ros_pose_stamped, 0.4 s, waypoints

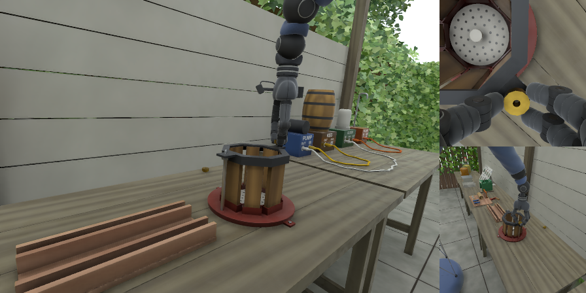R 428 -757 189, 0 0 -100, 15 -99 0, 20, tips 0 -20 177, 15 24 178, -15 21 178. Base. Camera 409 -43 297, 27 -94 -20, -96 -29 6
pose: {position: {x: 0.4284, y: -0.7569, z: 0.1895}, orientation: {x: -0.997, y: -0.073, z: 0.001, w: 0.000}}
gripper: {position: 0.0200}
thumb: {thumb_x: 0.0000, thumb_y: -0.0204, thumb_z: 0.1765}
index: {index_x: 0.0152, index_y: 0.0235, index_z: 0.1779}
middle: {middle_x: -0.0152, middle_y: 0.0205, middle_z: 0.1779}
base: {forward: 0.0000, left: 0.0000, turn_left: 0.000}

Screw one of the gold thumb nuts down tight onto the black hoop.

pose: {position: {x: 0.4315, y: -0.7565, z: 0.1892}, orientation: {x: -0.976, y: 0.220, z: -0.002, w: -0.001}}
gripper: {position: 0.0004}
thumb: {thumb_x: 0.0000, thumb_y: 0.0064, thumb_z: 0.1630}
index: {index_x: 0.0152, index_y: -0.0009, index_z: 0.1687}
middle: {middle_x: -0.0152, middle_y: -0.0030, middle_z: 0.1684}
base: {forward: 0.0001, left: 0.0000, turn_left: 0.000}
